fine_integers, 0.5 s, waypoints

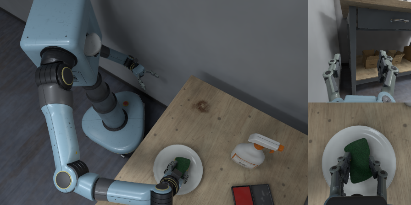R 458 -509 929, 27 51 -81, 82 -57 -9, 43. L 318 59 679, 66 -75 6, -75 -66 -1, 86. Camera 443 -689 1903, -8 44 -89, 100 0 -9
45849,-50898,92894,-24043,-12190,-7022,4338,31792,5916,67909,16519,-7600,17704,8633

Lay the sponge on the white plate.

45888,-50831,92707,-24075,-12173,-6989,8360,31789,5879,67922,16572,-7531,17679,8634
